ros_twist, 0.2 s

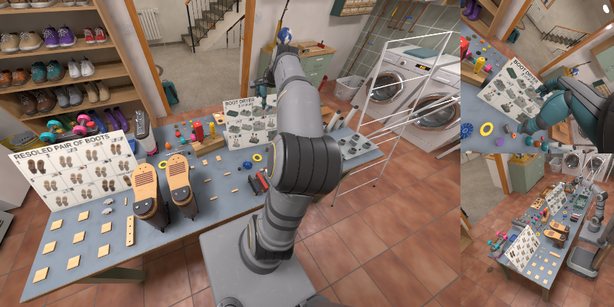R 483 -194 407, 2 -6 -100, 96 -27 4, 69, tips 13 0 105, 18 81 106, 4 82 105. Base. Head -22 50. Camera 11 130 741, 60 -24 -77, -37 -93 0

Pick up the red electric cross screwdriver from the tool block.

twist: {linear: {x: 0.131, y: 0.165, z: -0.101}, angular: {x: 0.02, y: 0.01, z: 0.29}}
gripper: {position: 0.070}
thumb: {thumb_x: 0.000, thumb_y: 0.000, thumb_z: 0.000}
index: {index_x: 0.000, index_y: 0.000, index_z: 0.000}
middle: {middle_x: 0.000, middle_y: 0.000, middle_z: 0.000}
cmd_vel: {linear: {x: 0.000, y: 0.000}, angular: {z: 0.00}}
head: {pan: 0.00, tilt: 0.00}
